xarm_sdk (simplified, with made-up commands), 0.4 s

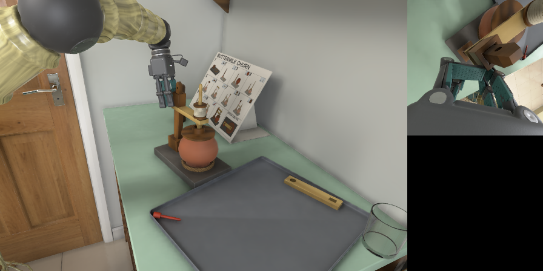R 758 -290 207, -6 -28 -96, -85 -49 20, 28. Base. Camera 235 -981 521, 63 62 -46, 71 -70 3
arm.set_servo_cartesian([758.0, -290.4, 206.8, 168.3, -12.1, -57.4])
arm.set_gripper_position(211)
base.move(0.0, 0.0, 0.0)

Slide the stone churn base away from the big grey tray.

arm.set_servo_cartesian([756.0, -290.4, 203.0, 168.3, -11.6, -57.9])
arm.set_gripper_position(499)
base.move(-0.3, 0.0, 0.0)
